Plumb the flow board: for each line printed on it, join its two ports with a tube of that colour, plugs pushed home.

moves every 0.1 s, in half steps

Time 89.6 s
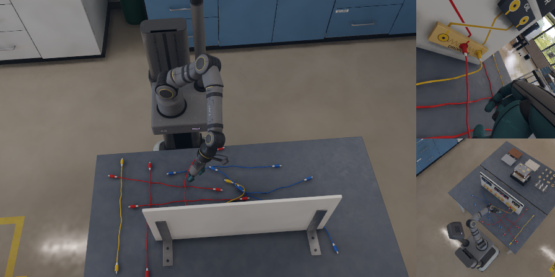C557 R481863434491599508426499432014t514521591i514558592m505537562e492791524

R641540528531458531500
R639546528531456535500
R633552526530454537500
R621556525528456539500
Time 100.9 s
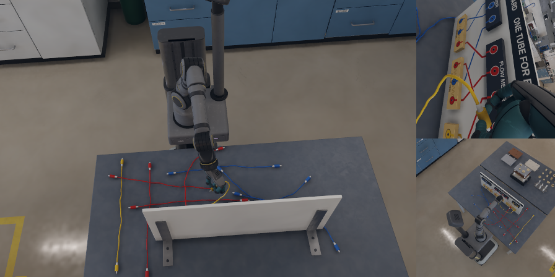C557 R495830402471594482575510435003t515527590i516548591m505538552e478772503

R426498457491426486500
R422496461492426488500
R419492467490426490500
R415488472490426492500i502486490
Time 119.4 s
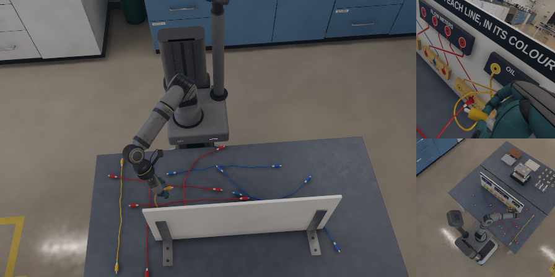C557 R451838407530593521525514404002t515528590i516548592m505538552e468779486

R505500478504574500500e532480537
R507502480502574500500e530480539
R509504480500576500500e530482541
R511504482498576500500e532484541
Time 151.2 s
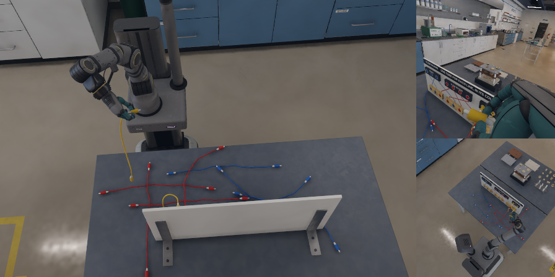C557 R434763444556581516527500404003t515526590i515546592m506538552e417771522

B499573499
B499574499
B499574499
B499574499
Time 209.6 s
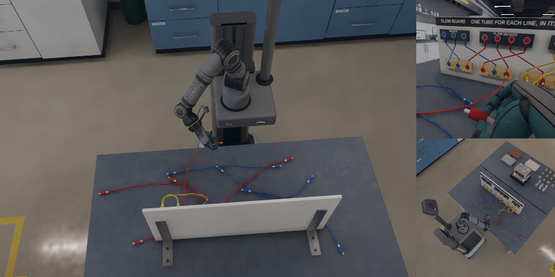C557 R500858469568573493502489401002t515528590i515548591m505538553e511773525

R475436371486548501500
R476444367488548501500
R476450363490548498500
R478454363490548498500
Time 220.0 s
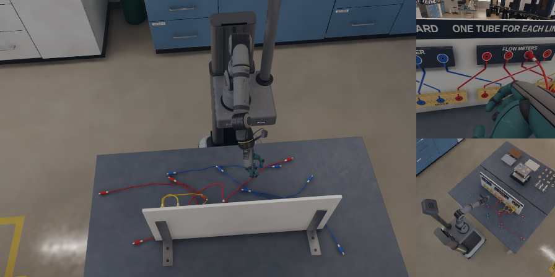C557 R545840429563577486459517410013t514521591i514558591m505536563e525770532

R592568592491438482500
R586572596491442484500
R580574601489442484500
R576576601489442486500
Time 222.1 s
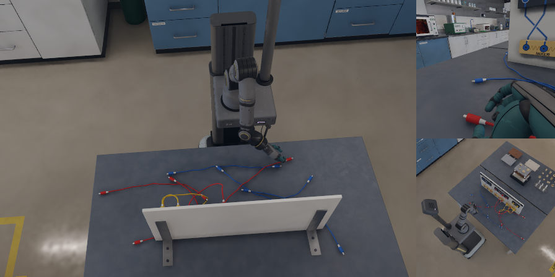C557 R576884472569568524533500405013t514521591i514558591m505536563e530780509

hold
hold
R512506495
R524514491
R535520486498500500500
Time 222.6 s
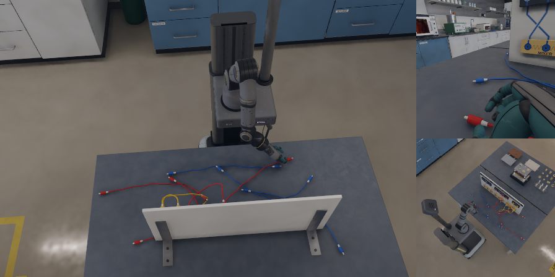C557 R578886471569568524533501405013t514521591i514558591m505536563e530781508

R537524484
R528528489
R516534493
R504532498
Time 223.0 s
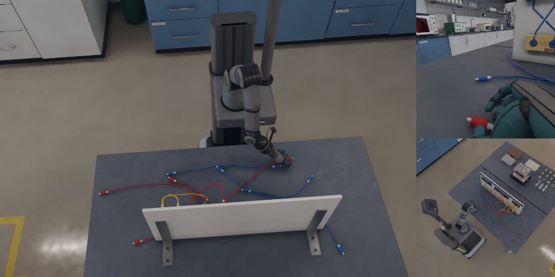C557 R583890469569569524533500406013t514521591i514558591m505536563e533785504

R500526498
R498516498
hold
Rm500501500
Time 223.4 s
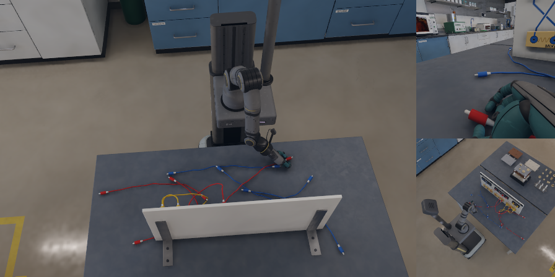C557 R583893469569569523533500405013t514521591i514558591m505536562e534787501

Rt500503500i500498500
Rt500505500i500495500
hold
Ri500495500
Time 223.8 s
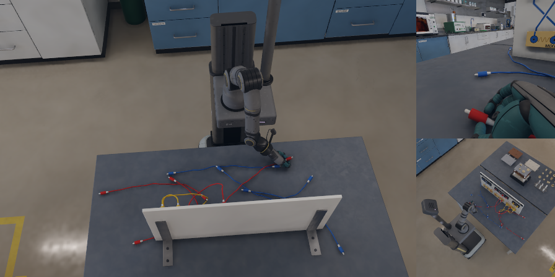C557 R583893469569569523533500405008t514525591i515554591m505537562e534787501

Ri500495500
R500500500t500497500i501495500
Ri501495500
Ri501495500
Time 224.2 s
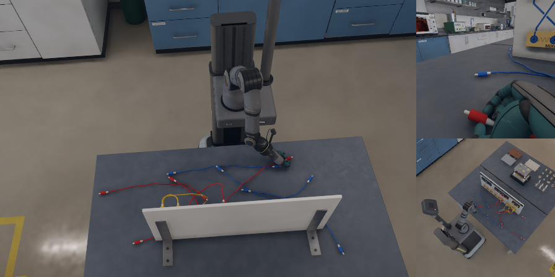C557 R583893469569569523533500405007t514523591i516548592m505537562e534787501

Ri500497500
Rt501507498i501496497m500500499
Rt502513495i502491494m500500497
Rt502517492i503487491
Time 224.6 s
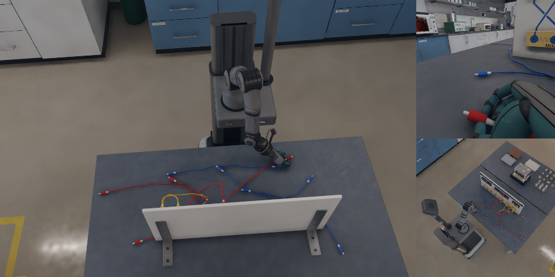C557 R583893469569569524533500405004t515525590i519546591m505537561e534787501

R498496500m500500497
R498484500t502516493i500487492
R498468500t502515493m500500497
R498446500t502515493i503486492
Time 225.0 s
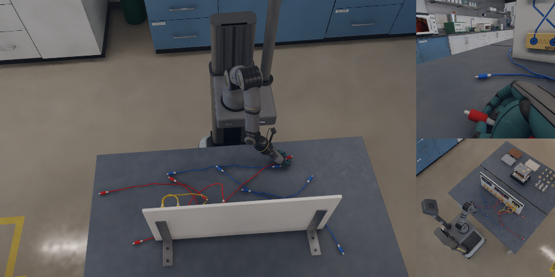C557 R583890469569569524533500405003t515526590i516546591m505537558e534786502

R500430498t502516492m500500497
R500442500500500498500
R500464500
Ri503485491m500500498
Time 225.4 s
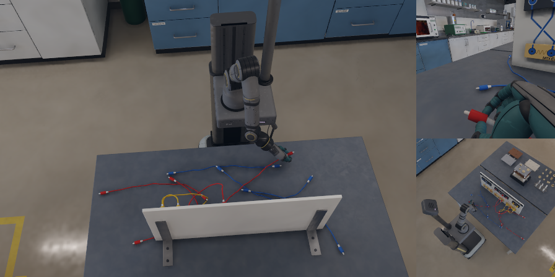C557 R583882470569568523532499405003t514526590i516546592m505537555e532780510

hold
hold
hold
R492474496502500500500
R486446493506500500500
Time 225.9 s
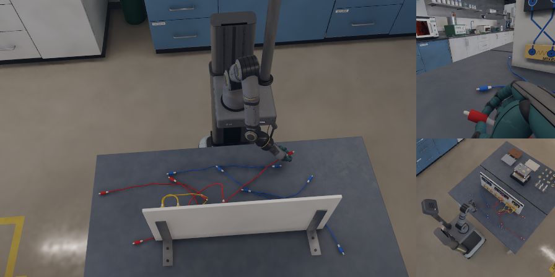C557 R583881469569568524533500405003t514526590i516546592m505537554e532779511

R473414485510500502500
R463394476516500501500
R452384460518500501500
R442384448520502501500
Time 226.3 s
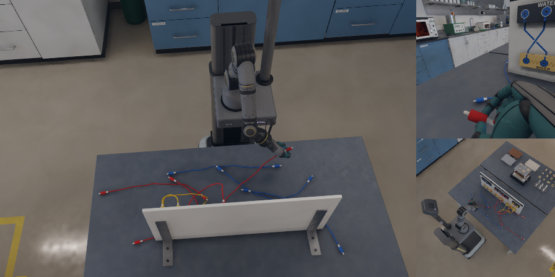C557 R578866466569566528533506406003t514526590i516546592m505537554e527773523

R433392437520506503500
R427402429520516505500
R425414425516532511500
R425424425515548515500
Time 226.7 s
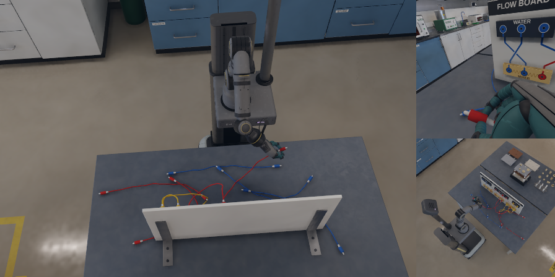C557 R567850456570565530526517405003t514526590i516546592m505537554e525771529

R425432425511560520500
R425438425509566522500
R425446423505568524500
R425450423503570524500
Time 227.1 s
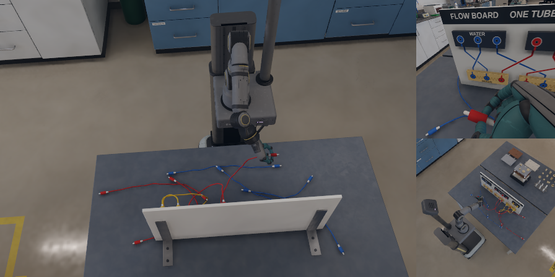C557 R556841444568572511491523403003t514526590i516546592m505537554e524769535

R425456425501570524500
R427460429501570524500
R429466431499568524500
R431472433497568524500
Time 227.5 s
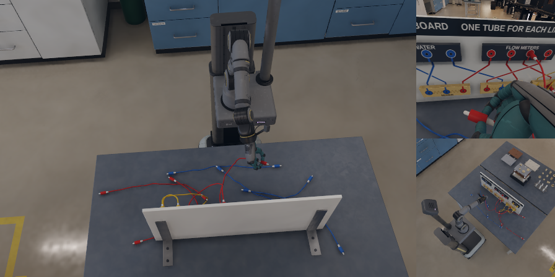C557 R544834432558581488454521414003t514526590i516546592m505537554e524769536

R433476435495570522500
R435482437493570520500
R439486439493572518500
R443492440491572518500
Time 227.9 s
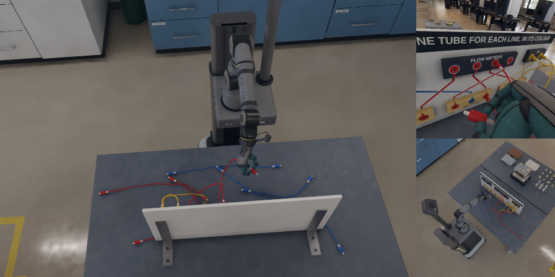C557 R533831421540586468423512437003t514526590i516546592m505537554e526770531

R447496440489572516500
R453502440489572514500
R461508440488570510500
R469512439488568508500
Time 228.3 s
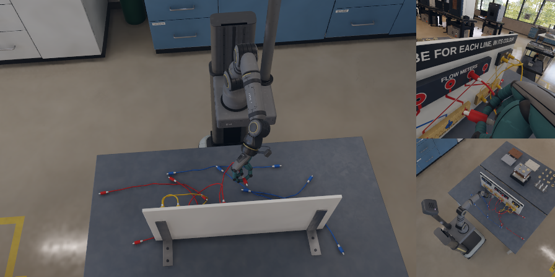C557 R524831411518586452405503470003t514526590i516546592m505537554e531774520

R477518437486558507500
R481522437486546505500
R489524438488528503500
R492524442
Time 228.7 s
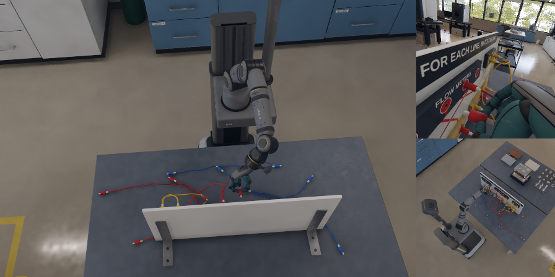C557 R521834401501583444400500497003t514526590i516546592m505537554e537783507

R496518460
hold
R500504492
hold
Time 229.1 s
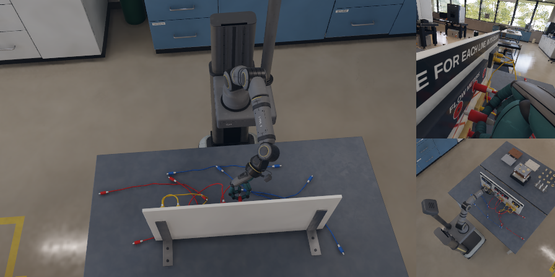C557 R520836396500582443400499500003t514526590i516546592m505537554e538787502

hold
hold
hold
R498500494
R497498488
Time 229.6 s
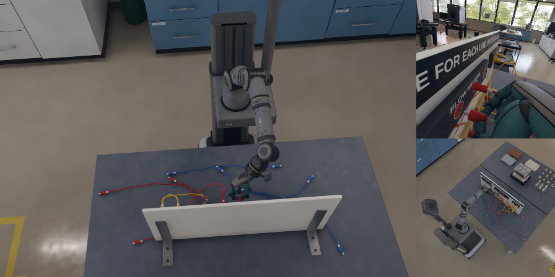C557 R520836396500582442400499500003t514526590i516546592m505537554e538787502

R497500486
R497498486
R499498488500502498500
R499500488498504498500
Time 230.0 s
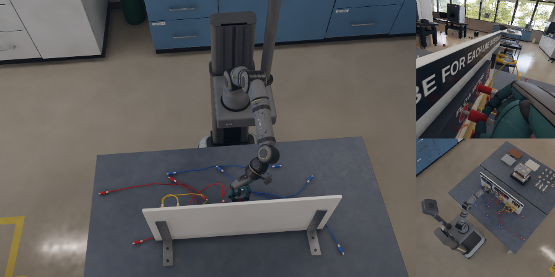C557 R520836394500582443400500500003t514526590i516546592m505537554e538789500

hold
R500500494
hold
hold
R502500492498504500500t505523486i505479483
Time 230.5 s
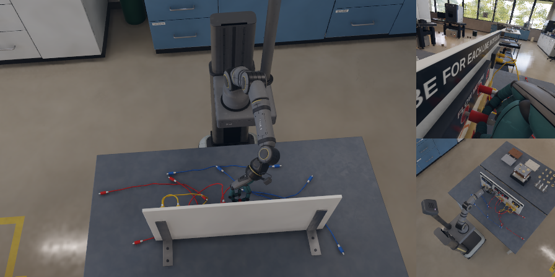C557 R520836393499581442400500502003t513526590i516546592m505537554e538790499

R504500490496506500500t506529479i507475475m500500499
R505500486494510500500t506530478i507475474
R505500484492512500500t507530477i508474474
R505500484492512500500
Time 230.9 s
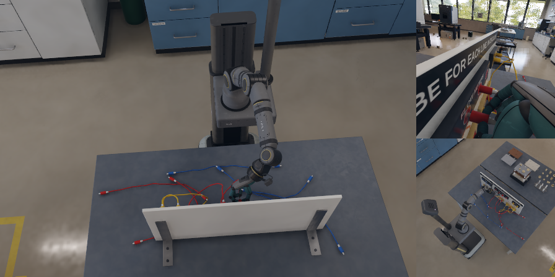C557 R521836392496579439400500507002t512528590i515547592m505537553e539792498

R505500484492510500500
R505500484494508500500
R503500484496504500500
hold
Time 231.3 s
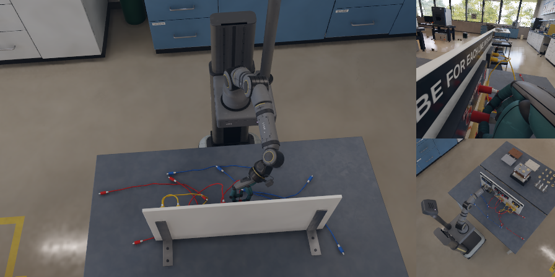C557 R521836392493578437401500512001t511529590i515548592m505537553e540794497

hold
hold
R501500484498500500500
R499500482496504500500
R501498480496506500500
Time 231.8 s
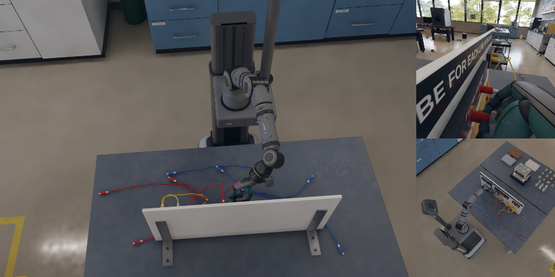C557 R521836391492577436401500513001t511529590i515548592m505537553e540794496

R501498482498508500500
R503498482
R505500480
R505500480
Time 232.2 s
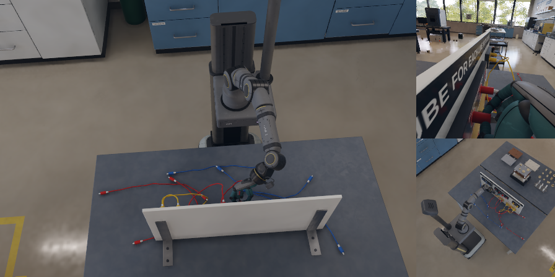C557 R521836390490577437401500516001t509530589i515548592m505537553e541797494

hold
Rt510527479i508471474
hold
hold
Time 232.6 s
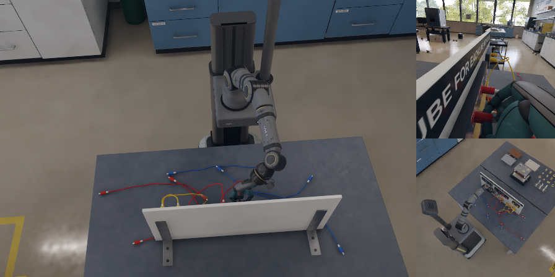C557 R521836390490576436401501516000t507531588i515549592m505537553e541798494

hold
R498500494500488500500
R494498504500478500500t509521487i506475482
R494498506500478500500t503508496i502490495
Rt500500499i500501500
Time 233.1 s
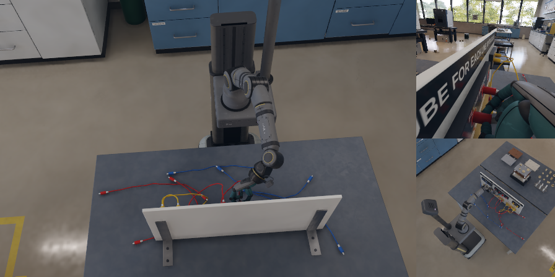C557 R521836390495576436400501509001t508529589i515548592m505537553e540793497

Rt499500499
Rt499499499i499502500
Ri500502500
Rt501495499i500505499m500500501
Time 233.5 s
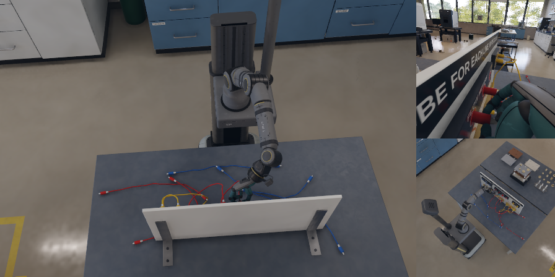C557 R521836390496576436400501506004t507527589i515551593m505537553e540792498

Rt504491501i499510499m500499505
Rt505491501i499507499m500498506
Rt505496502m500499506
R498498502t503500501m500500505
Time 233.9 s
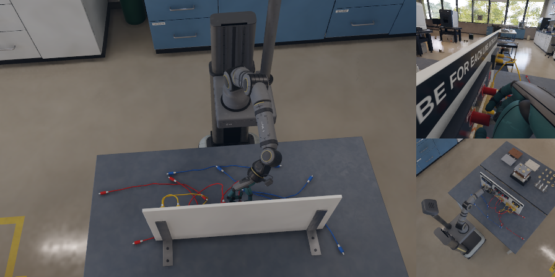C557 R521836390497576436400501506016t512519590i514559591m505536559e540791498

R499486512i500499500m500500502
R497472526t501501500m500501503
R496450544
R494436558
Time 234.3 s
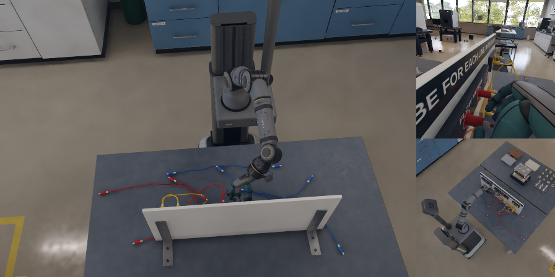C557 R521832394497576436400501506015t514520590i514558591m505536562e539788502

R496446548
hold
R497488512
hold
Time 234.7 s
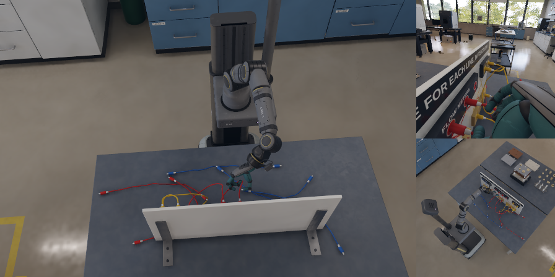C557 R521826400497576436400501506015t514520590i514558591m505537563e538783508

hold
hold
R499496518504486500500
R500492538506472500500
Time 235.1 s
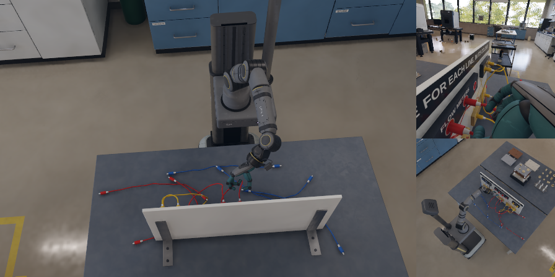C557 R521826401499577436400500503015t514520590i514558591m505537563e538782508

R507492562514456499500
R515496573520444497500
R529504577526438495500
R543510574528434491500
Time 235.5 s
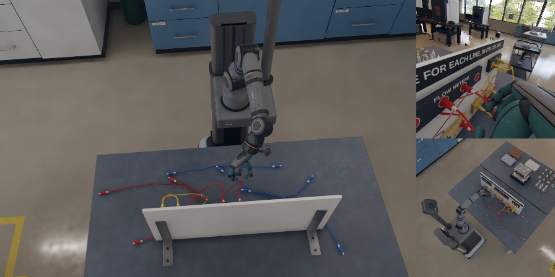C557 R524825412517583447404503474015t514520590i514558591m505537563e532774521

R557520568528432489500t500501500
R569526561525430485500
R582534555523430483500
R590542548521430479500
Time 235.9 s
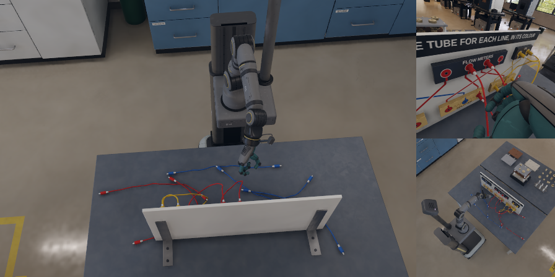C557 R536830423540587470420516442014t514521590i514558591m505537563e527771530

R600548544517430477500
R604554538515430473500
R610556535511430472500
R611560531507430470500
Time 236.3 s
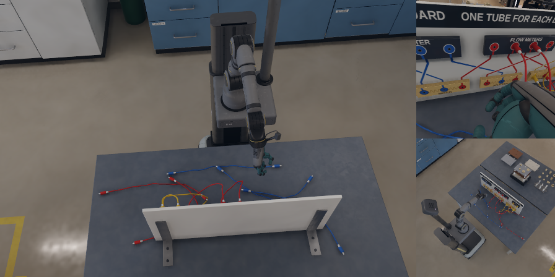C557 R553838430558581495451531419014t514521590i514558591m505537563e527771530

R611564529501432470500
R611564527497432470500
R607566524493432470500
R601568522489430470500
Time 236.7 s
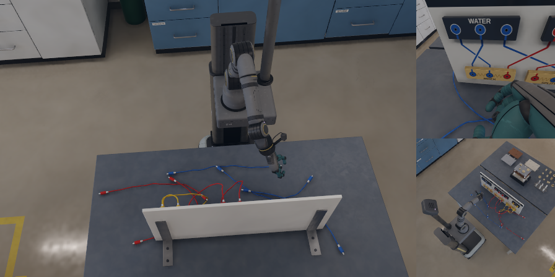C557 R571848436567572518489534407014t514521590i514558591m505537563e527773523

R595568520485430471500
R589568518481432471500
R581568517479432473500
R573572515477432475500
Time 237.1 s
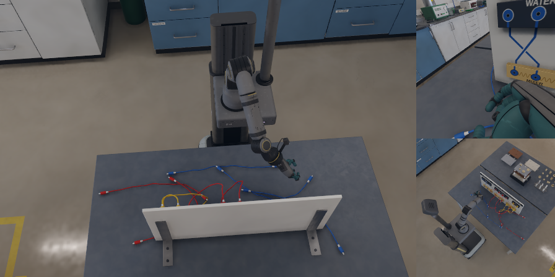C557 R585859439567565537529524407014t514521590i514558591m505537563e524780509

R565574513475432479500
R557578512473432483500
R546582508471434485500
R538584506472436489500
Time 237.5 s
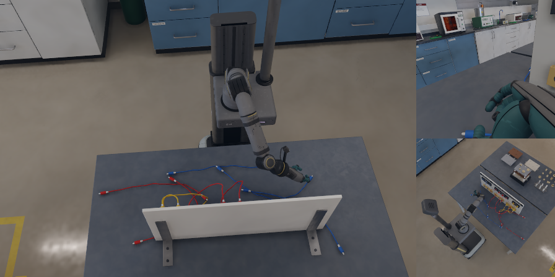C557 R594872441556565551562507422014t514521590i514558591m505537563e523792495

R526584505478446493500
R518580503486460495500
R508558502494476498500
hold
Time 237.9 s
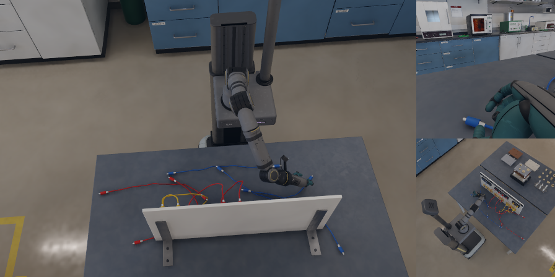C557 R597883442546568557578500437014t514521590i514558591m505537563e526806486

R500512500
hold
hold
hold
R512506503
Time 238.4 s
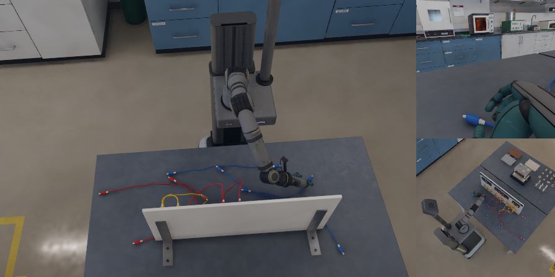C557 R597884442545568557579500438014t514521590i514558591m505537563e526807486

R524512507
R536520510
R538522510
R528528507
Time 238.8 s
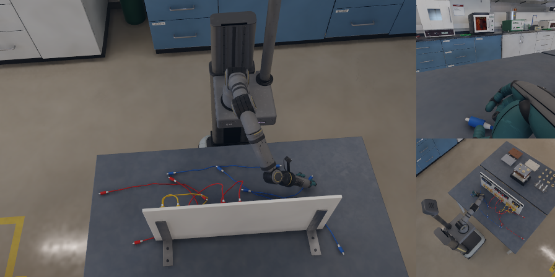C557 R602887443545568558579500438014t514521590i514558591m505537563e528809485

R516534505
R506532502
R500526500
R498516500
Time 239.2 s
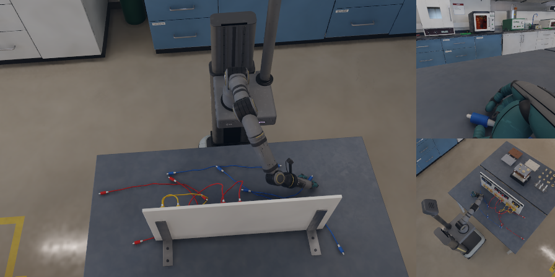C557 R604892444545568558579500438014t514521590i514558591m505537563e530813484

R498508500
hold
Rt500502500i500497500
Rt501504500i501495500
